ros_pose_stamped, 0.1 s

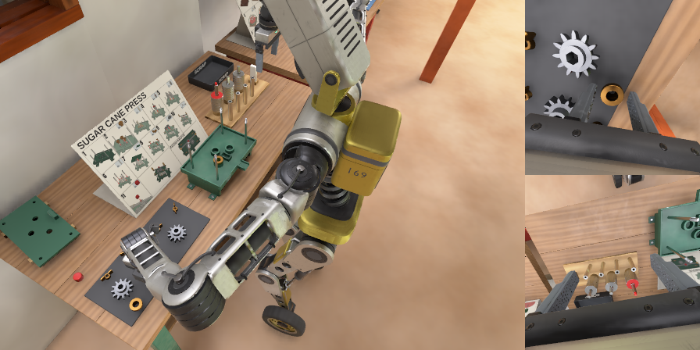R 330 -319 306, 0 0 -100, 5 100 0, 110. L 355 416 33, 1 0 -100, -100 -6 -1, 48. Base. Camera -20 646 975, 20 -58 -79, -92 -38 5
right_pose: {position: {x: 0.3300, y: -0.3194, z: 0.3064}, orientation: {x: 0.026, y: 1.000, z: 0.001, w: 0.001}}
right_gripper: {position: 0.1100}
left_pose: {position: {x: 0.3554, y: 0.4165, z: 0.0327}, orientation: {x: -0.729, y: 0.684, z: -0.004, w: 0.001}}
left_gripper: {position: 0.0477}
base: {forward: 0.0000, left: 0.0000, turn_left: 0.000}

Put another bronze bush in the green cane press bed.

right_pose: {position: {x: 0.3301, y: -0.3194, z: 0.3063}, orientation: {x: 0.026, y: 1.000, z: 0.001, w: 0.001}}
left_pose: {position: {x: 0.3555, y: 0.4164, z: 0.0326}, orientation: {x: -0.729, y: 0.684, z: -0.004, w: 0.001}}
left_gripper: {position: 0.0077}
